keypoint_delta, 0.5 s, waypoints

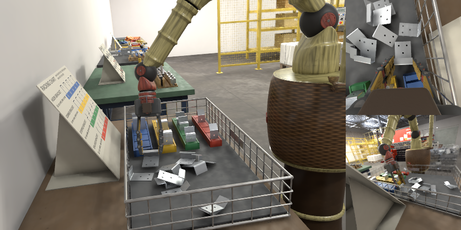R -109 440 963, 0 94 -34, -100 0 -1, 55. Base. Camera 500, -2 31 95, 100 6 0

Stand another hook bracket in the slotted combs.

R486420524499471446537508504 B500500500
